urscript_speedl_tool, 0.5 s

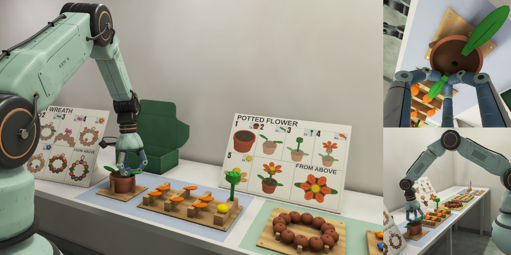R -199 395 1014, 9 99 -14, 40 10 91, 9, tips 0 -20 133, 7 5 132, -6 6 133. Base. Camera 457, 1 21 98, 100 -3 0

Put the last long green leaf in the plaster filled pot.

speedl(in_tool([0.000, 0.000, 0.000, 0.00, 0.00, 0.00]), a=5)
rq_move(185)
set_thumb([0.000, -0.015, 0.000])
set_index([0.031, 0.018, 0.000])
set_middle([-0.033, 0.017, 0.000])
set_base([0.000, 0.000, 0.000])
